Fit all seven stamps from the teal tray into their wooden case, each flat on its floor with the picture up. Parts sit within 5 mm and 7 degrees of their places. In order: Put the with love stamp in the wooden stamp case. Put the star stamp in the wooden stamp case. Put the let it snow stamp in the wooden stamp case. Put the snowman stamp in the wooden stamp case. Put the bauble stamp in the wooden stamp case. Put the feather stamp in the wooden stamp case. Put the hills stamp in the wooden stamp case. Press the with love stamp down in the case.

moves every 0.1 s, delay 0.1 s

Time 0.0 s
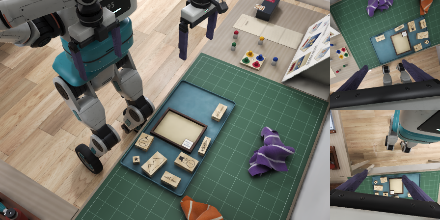C553 R451686429500600500569500573128e380632406 L527691456500600500431500427128e534637530

hold
B500500505
B500500517
B500500533
R501500501 L501500501 B500500548
B500500559
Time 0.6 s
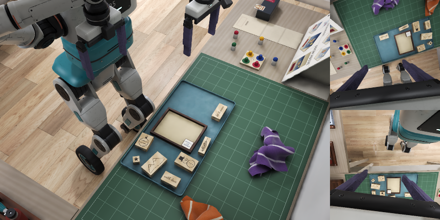C553 R457686431500600500563500577128e386632404 L531691463500600500437500423128e533637535

R501500501 L501500501 B500500565
B500500567
L500500501 B500500564
B500500557
B500500546
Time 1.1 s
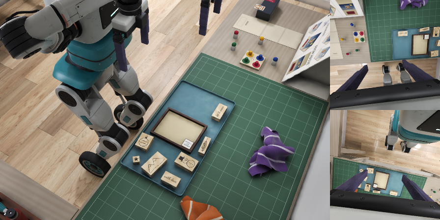C553 R478686442500600500542500591128e415632399 L541691492500600500458500409128e526637562

L499500499 B500500532
B500500515
R499500498 L500500498
hold
L500500499
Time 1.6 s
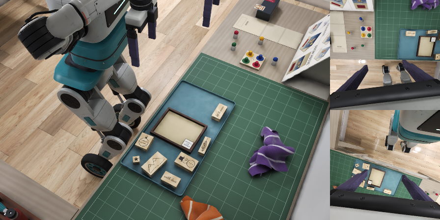C553 R483686446500600500535500594128e427632398 L543691501500600500465500406128e521637572

hold
hold
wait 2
R501500499500501500500
R506501497501503499500
R514502493503507498500e505508495
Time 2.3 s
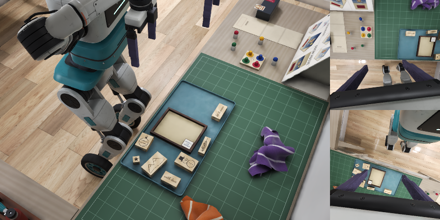C553 R484686446500600500536500593128e427632398 L543691501500600500465500406128e521637571

R523503487504513498500e509514491
R531505480505518497500e511518489
R536510474505522497500e511522488
R538515466506527497500e511526487
R539521456506531498500e509531485
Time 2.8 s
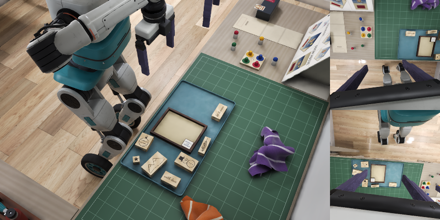C553 R499690435506599508564490576128e433643392 L543691501500600500465500406128e521637571

R536528447505535499500e508534485
R530536440504537500500e505535486
R522542434502538502500e502535488
R512547431501538504500e498535489
R502550431500537505500e497531491
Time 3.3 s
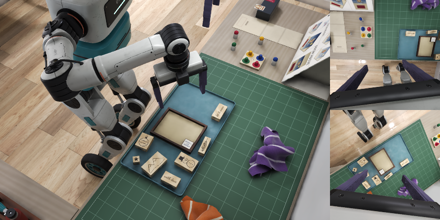C553 R515706407511599511596487525128e436658386 L543691501500600500465500406128e521637571

R493549435498535506500e494527493
R485546441496531506500e493524494
R481540450496525506500e493522495
R481532461497520505500e493516497
R485522473497514504500e496512498
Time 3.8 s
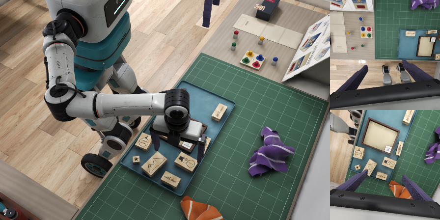C553 R510732374503600503593498464128e434673382 L543691501500600500465500406128e521637571

R491511485497508502500e496506499
R497504495
hold
hold
hold
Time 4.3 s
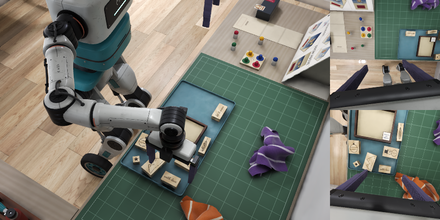C553 R506738366500600500587500451128e432676382 L543691501500600500465500406128e521638571

R500516501500500500460
R500531502500500500460
R499534502500500500460
R499528501
R500520501
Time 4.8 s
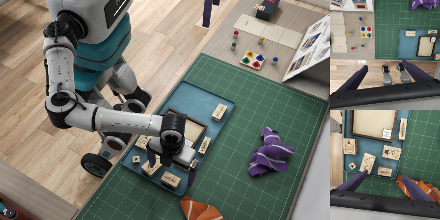C553 R506749366500600500587500451128e432680381 L543691500500600500465500406128e521638571

R500513501500500500463
R500511501
R500510500
R500507500
R500504500
